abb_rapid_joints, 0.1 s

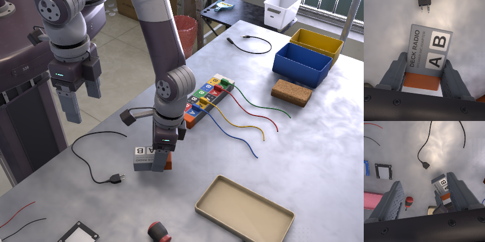R joints -18 12 11 129 0 28 3, 332 -104 236, -1 0 -100, -25 97 0, 73. L joints -23 55 19 76 17 37 45, 449 -18 61, -15 -12 -98, -59 81 -1, 55. Torso joints 871. Camera 808 -472 723, -39 61 -69, 84 54 1
T_ROB_R: MoveAbsJ [-17.6,11.9,11.2,128.9,-0.1,28.2,3.3], vmax, fine, tool0;
T_ROB_R: g_MoveTo 72.5;
T_ROB_L: MoveAbsJ [-23.0,54.8,18.7,76.4,16.9,36.6,44.9], vmax, fine, tool0;
T_ROB_L: g_MoveTo 54.6;
Set_torso [871.3];

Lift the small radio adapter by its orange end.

T_ROB_R: MoveAbsJ [-18.7,16.6,14.4,127.4,-0.4,21.2,-2.9], vmax, fine, tool0;
T_ROB_R: g_MoveTo 65.5;
T_ROB_L: MoveAbsJ [-21.9,52.0,20.7,80.3,22.1,31.8,54.5], vmax, fine, tool0;
T_ROB_L: g_MoveTo 44.5;
